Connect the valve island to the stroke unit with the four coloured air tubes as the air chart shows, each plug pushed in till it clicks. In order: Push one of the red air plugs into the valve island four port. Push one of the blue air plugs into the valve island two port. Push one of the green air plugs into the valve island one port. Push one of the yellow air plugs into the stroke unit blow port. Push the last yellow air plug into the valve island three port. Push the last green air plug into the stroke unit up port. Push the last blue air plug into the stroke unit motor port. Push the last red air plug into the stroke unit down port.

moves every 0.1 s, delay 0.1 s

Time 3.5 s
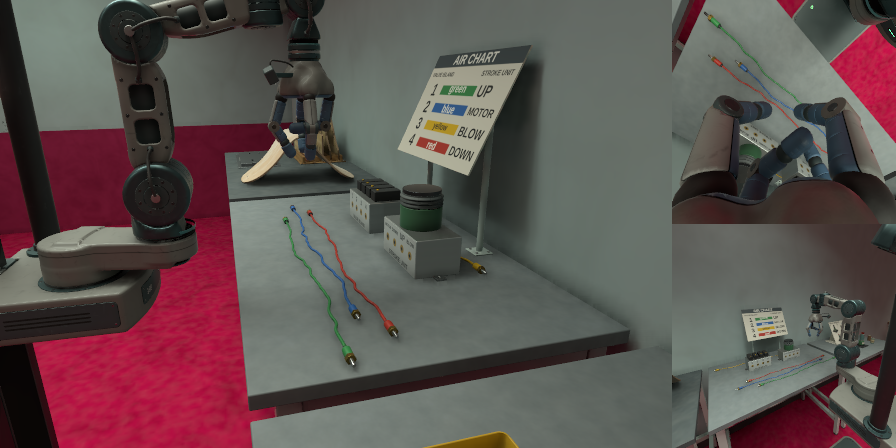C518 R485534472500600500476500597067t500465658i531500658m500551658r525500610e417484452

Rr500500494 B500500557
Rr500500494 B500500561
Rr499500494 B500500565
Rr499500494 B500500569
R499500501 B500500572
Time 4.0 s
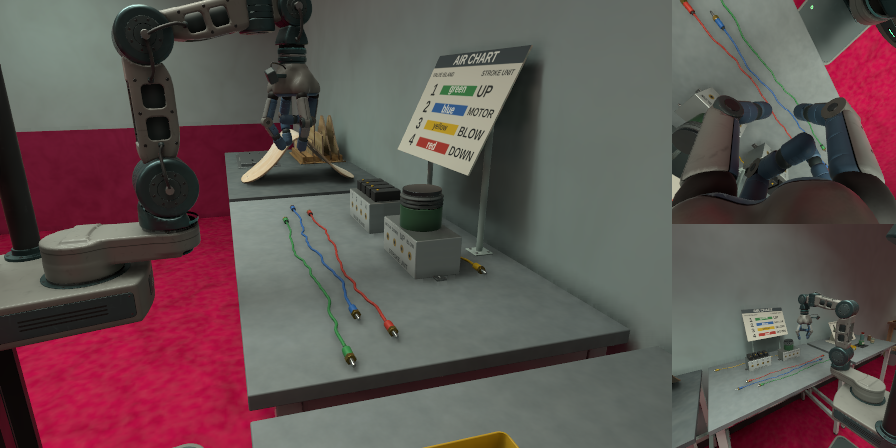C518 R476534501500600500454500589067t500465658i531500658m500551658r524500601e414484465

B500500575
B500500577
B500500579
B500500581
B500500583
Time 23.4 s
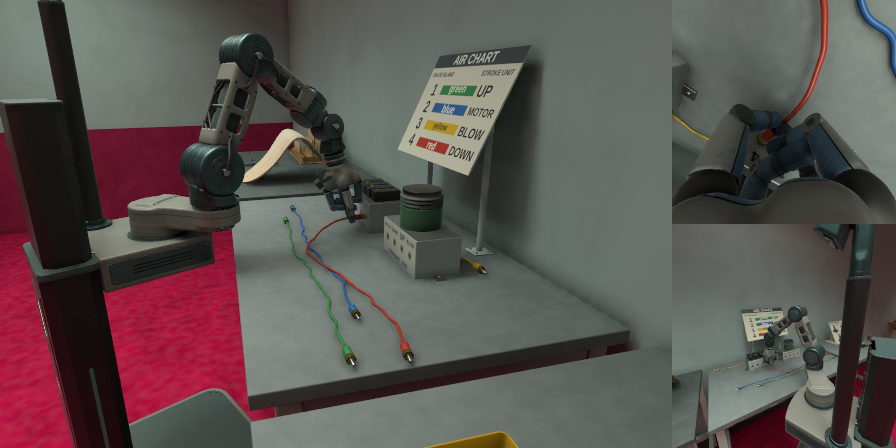C518 R511596558524597503484500599000t500484656i485500628m500499648r523500597e451490520

R511499503t500525484m500488493
Rm500489495
R511499503m500490496
hold
hold
R508499502
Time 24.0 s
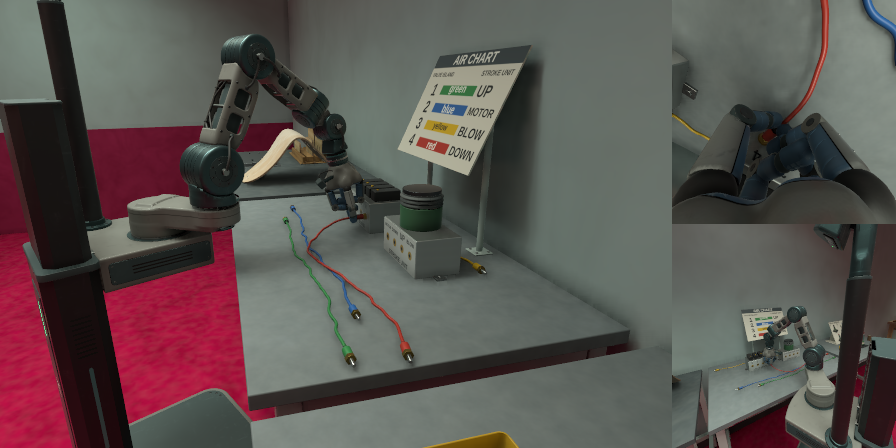C518 R512596558523597503484501599000t500484656i485500628m500499648r523500597e452490520

R505499502
R503499501
R500500500
R499500500
R498500500m500495497
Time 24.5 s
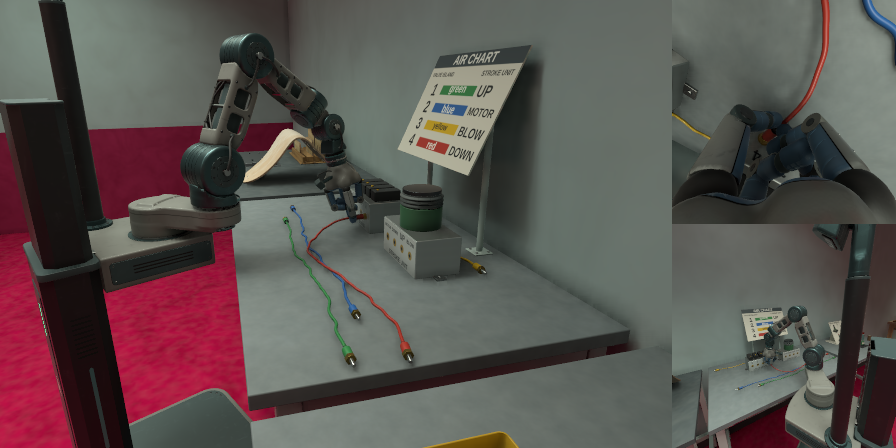C518 R511596558525597504484500599000t500484656i485500628m500499648r523500597e451490519

R498500500t500526483m500492495
R498500500m500489493
hold
Rm500489494
Rm500493496
Rm500495498
Rt500508494m500496498
Rt500484501
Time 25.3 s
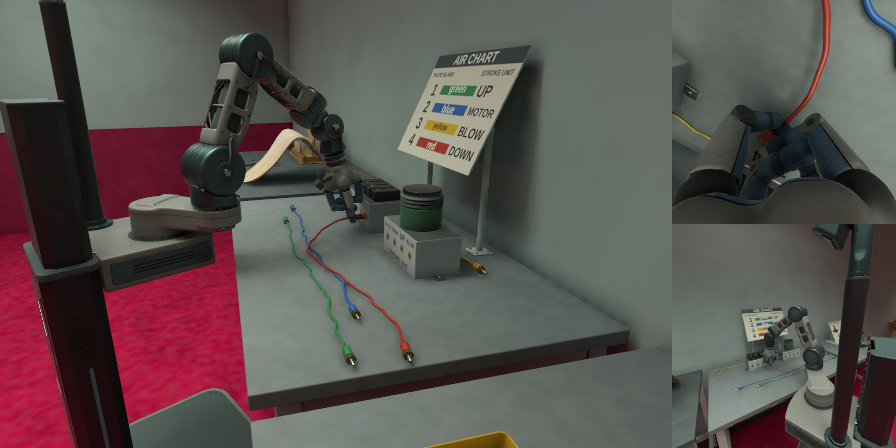C518 R511596558525597504484500599000t500484656i485500628m500500648r523500597e450489519

Rt500484501m500495498
Rt500485501m500495499
Rm500497499
R499500499
Rm500498498
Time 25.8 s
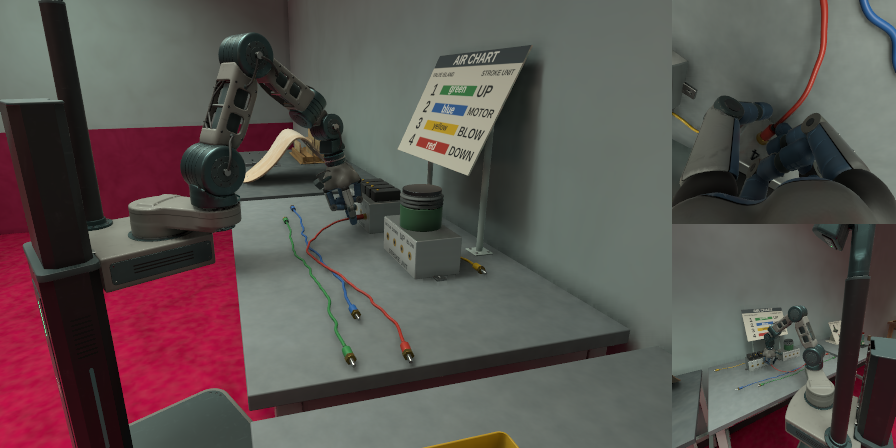C518 R511596558525597504484500599014t500466657i485500628m500498649r523500597e450489519

hold
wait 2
R499498499
R498494499
R496489499500498500500
R494484500499495500500
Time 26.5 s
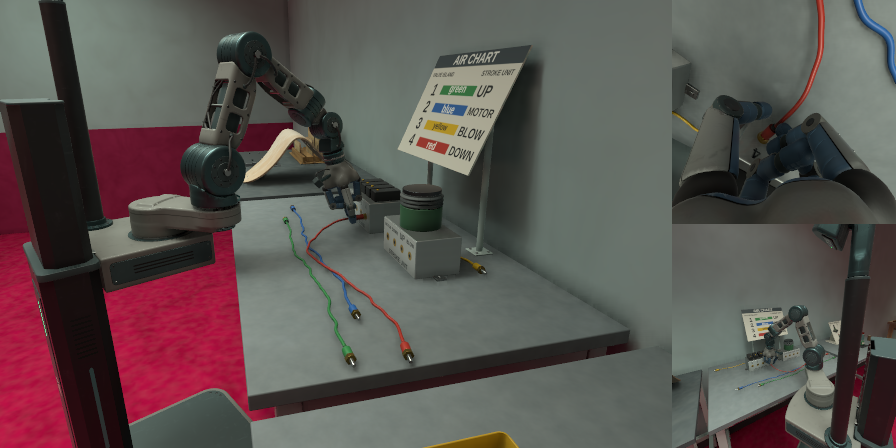C518 R510594558525597504483500599014t500465657i485500628m500498648r523500597e448488518

R491482502498491500500
R487482503497487499500
R484484505496484499500
R483485508495483499500
R482488512495482499500
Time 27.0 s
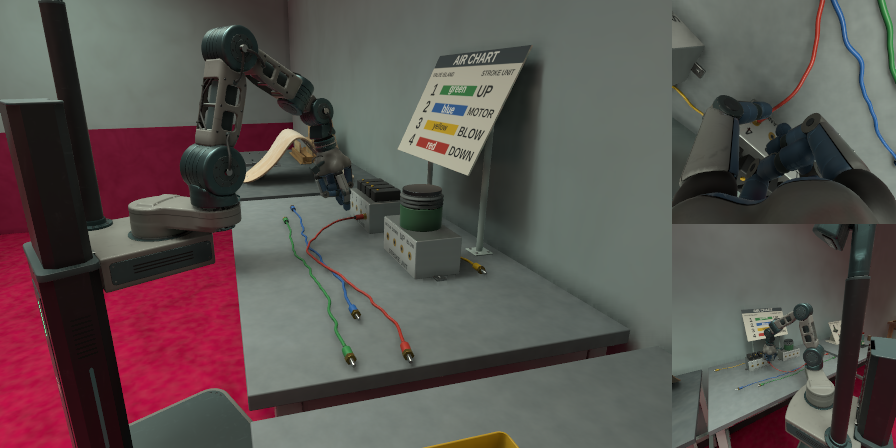C518 R502584560525597504460506591014t500465657i485500628m500498648r523500597e441486514

R481490515496482498500
R480492517496483498500
R479493520496483498500
R478495521496482497500
R477497523496482497500
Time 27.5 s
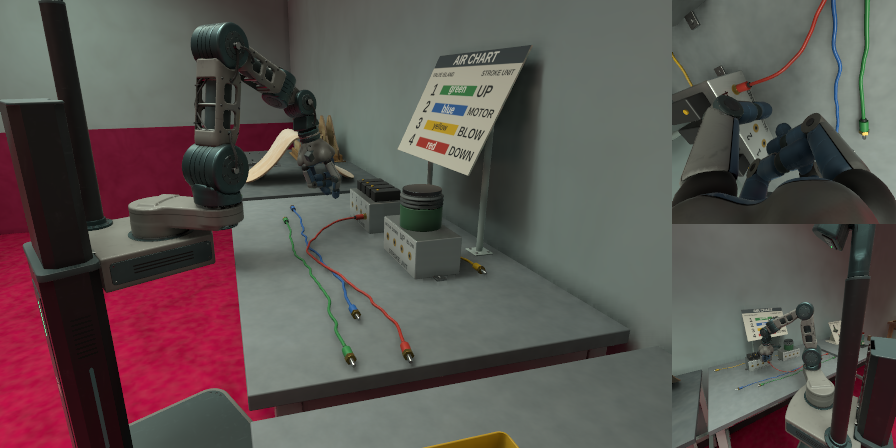C518 R491580570528596506432515572014t500465657i485500628m500498648r523500597e437484514

R478498524496482497500
R478501525496482497500
R478503526497482496500
R478503527498483496500
R479505526498483496500
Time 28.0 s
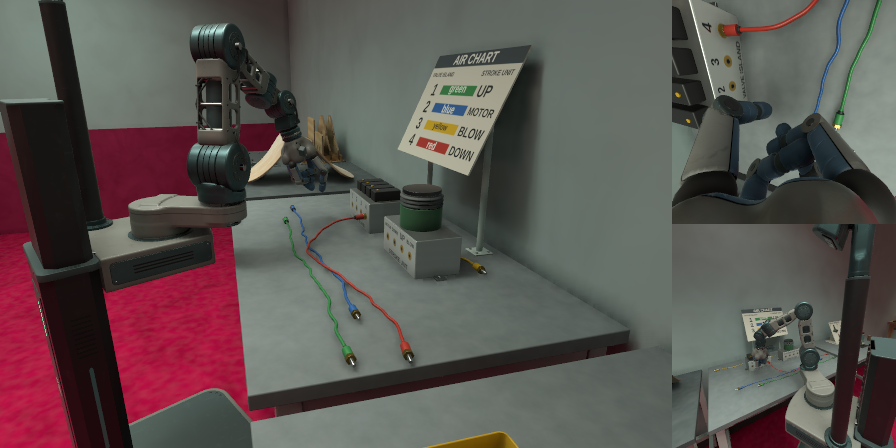C518 R480581584532594510414524545014t500465657i485500628m500498648r523500597e435484520

R480506526498482496500
R480508525498482496500
R481509524499482496500
R483510523500482496500
R484511521500482495500
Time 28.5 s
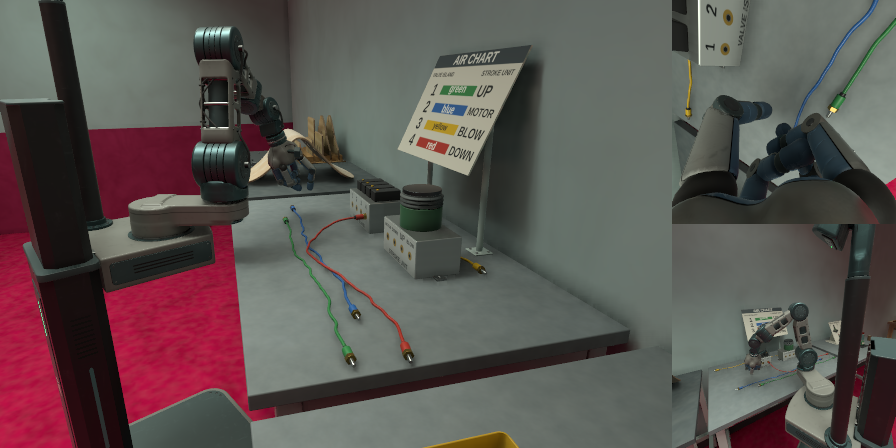C518 R469585597534592518406532514014t500465657i485500628m500498648r523500597e434485528

R485514519500483495500
R486516519500483496500
R489519516500486497500
R491521513501490497500
R493517508501494498500
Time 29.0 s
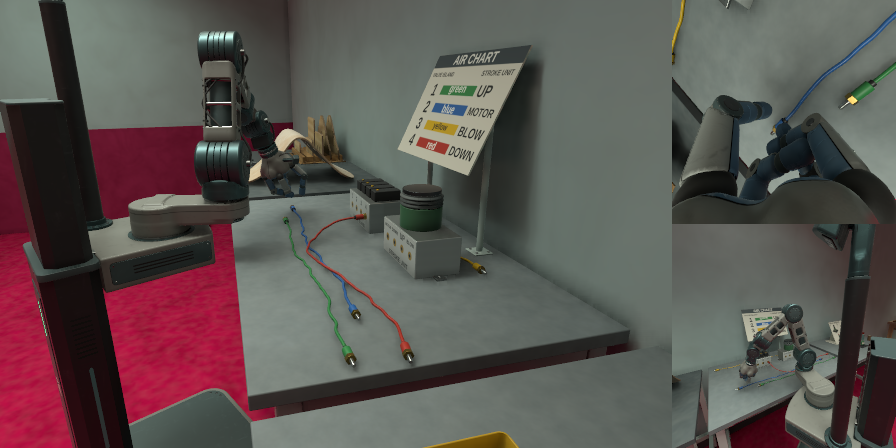C518 R463594607535590527409539488014t500465657i485500628m500498648r523500597e433487538

R496510504e500506507
R499505501
hold
hold
hold
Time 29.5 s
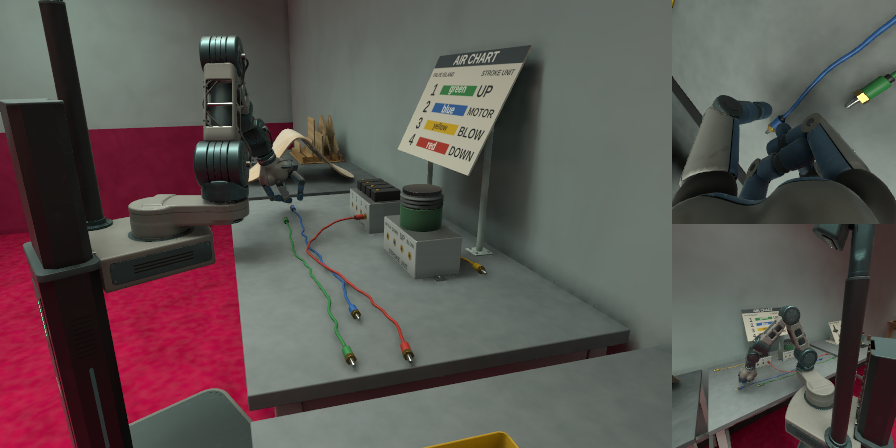C518 R462597608535589528409540486014t500465657i485500628m500498648r523500597e432488540

R500502500
R500505501
R500510502
R500513503
R500515503
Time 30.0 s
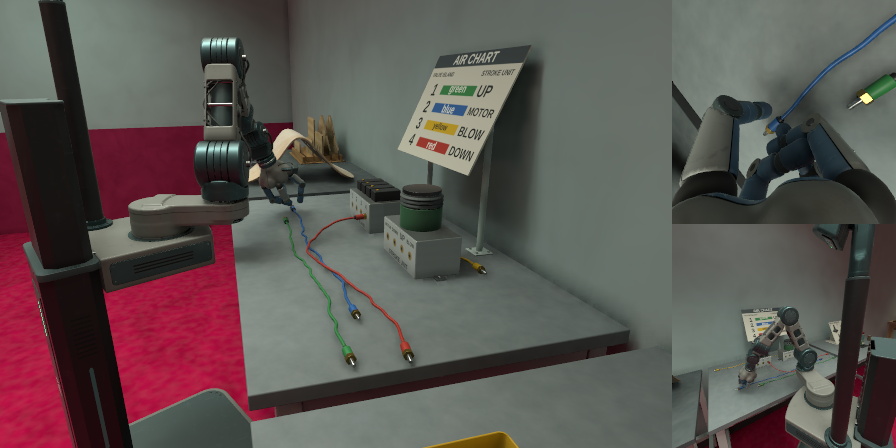C518 R462601609535589528409540486014t500465657i485500628m500498648r523500597e432490543

R500514502
R500511501
R500508500
R500505500
R500503500
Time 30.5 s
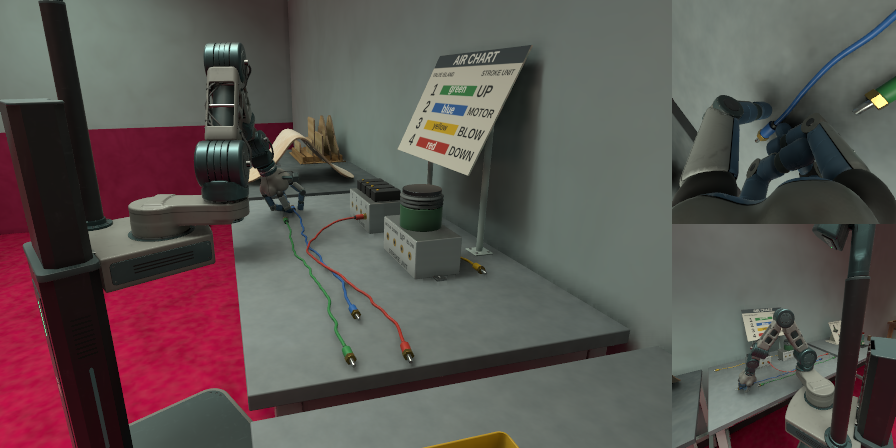C518 R462607609535589528409540486014t500465657i485500628m500498648r523500597e432492548

Rm500497498
Rm500496498
Rm500495497
Rm500495497
Rt500511500m500496498
Rt500513502m500498499
Rt500521495m500499499
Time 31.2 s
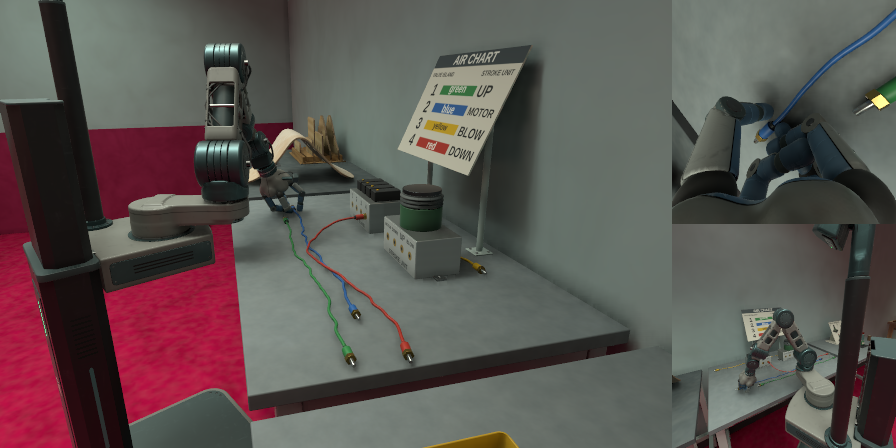C518 R462607609535589529409540486005t500473658i484500628m500497648r523500597e432492548

Rt500526488
Rt500527485
Rm500497497
Rt500521487m500494497
Rm500491496
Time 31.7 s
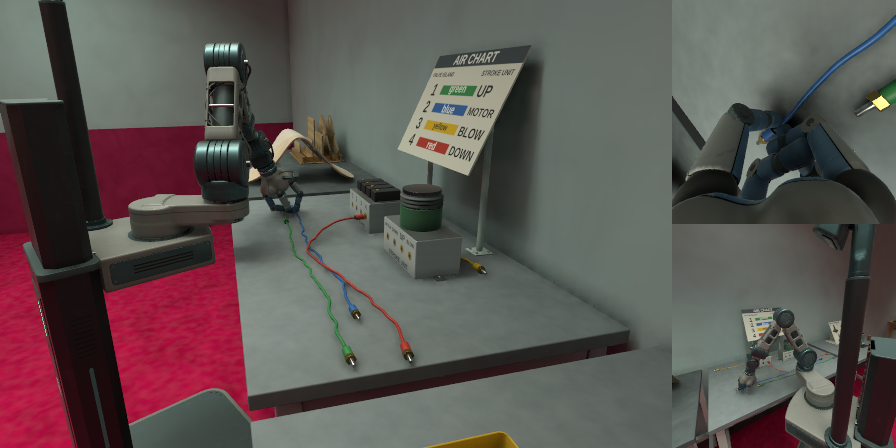C518 R462606609536589529410541487000t500483656i485500628m500499647r523500597e432492548

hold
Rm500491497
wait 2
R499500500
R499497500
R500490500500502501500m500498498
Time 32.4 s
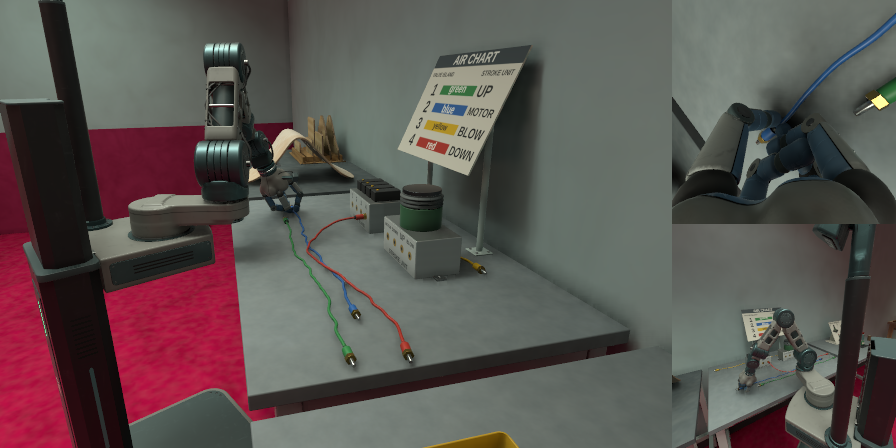C518 R462606609535589529410540486000t500482656i485500628m500498648r523500597e432492547

R501483499500504502500t500523486m500496496
R501481499500509503500t500524485m500494495
R502482498499513504500t500523485m500491494
R503483496499516504500t500523485m500490495
R505484494500518504500t500524484m500491497
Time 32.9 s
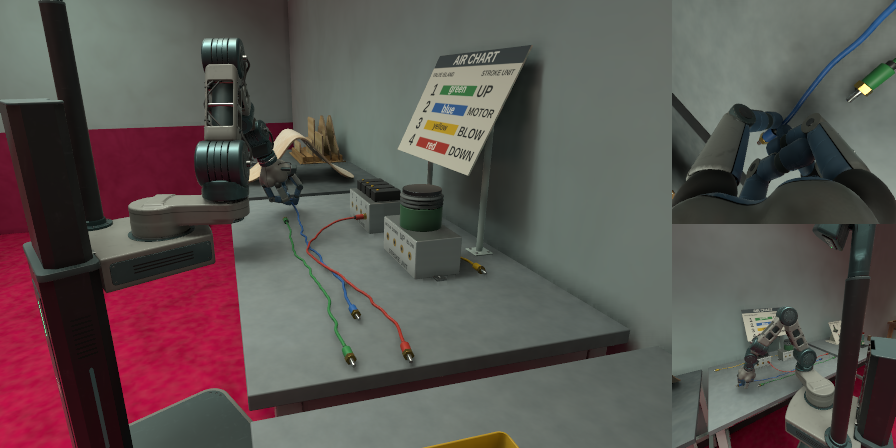C518 R462597608535591523407536500000t500484655i485500628m500500647r523500597e433489542

R506486491501519505500
R507487490501518505500
R509488488501518505500
R510489488501518504500
R511491486502519504500
